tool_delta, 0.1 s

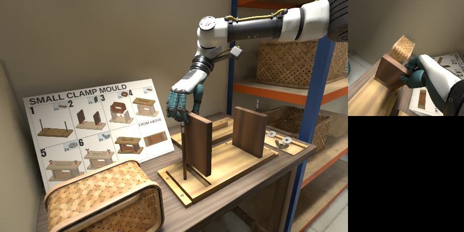R 33 191 472, -2 99 -16, -79 -11 -60, 12, tips 19 39 124, 23 67 125, 4 65 122, -12 66 121, -28 88 109. Base. Camera 379, -2 36 93, 100 6 0

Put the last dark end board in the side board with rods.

R499499516500500500488t500530485i498486495m500489495r500501500l500500500 B500500500
